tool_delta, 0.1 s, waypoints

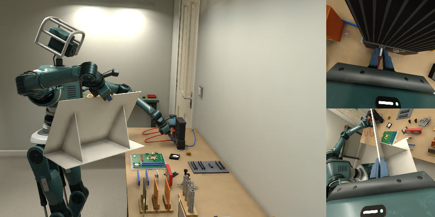R -224 273 1349, 24 61 76, 62 51 -60, 3. L 100 696 2083, 59 80 8, 14 0 -99, 13. Base. Camera 740, 1 23 97, 100 -5 0

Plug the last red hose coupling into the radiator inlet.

R502501501500500500497 L500502499500500500513 B500500500
